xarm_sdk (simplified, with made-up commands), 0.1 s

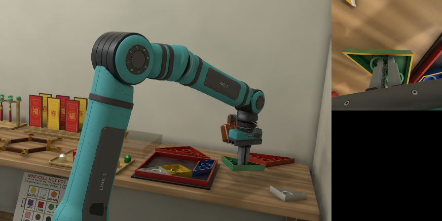R 701 -167 65, 0 0 -100, -86 52 0, 6. Camera -536 -620 468, 83 53 -18, 54 -84 7
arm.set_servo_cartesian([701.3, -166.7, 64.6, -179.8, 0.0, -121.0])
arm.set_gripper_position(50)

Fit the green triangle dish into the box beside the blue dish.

arm.set_servo_cartesian([662.3, -130.4, 65.4, -179.9, 0.0, -97.5])
arm.set_gripper_position(35)
